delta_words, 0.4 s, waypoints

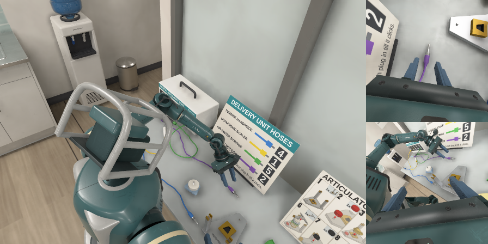R 150 785 301, -12 41 91, 91 41 -6, 110. L 247 983 657, 34 83 -44, -83 3 -56, 40. Base. Camera 1035, 2 68 73, 100 -3 0

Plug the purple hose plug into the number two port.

R right 0 tipright 1 L right 11 down 31 near 17 ccw 1 B500500499
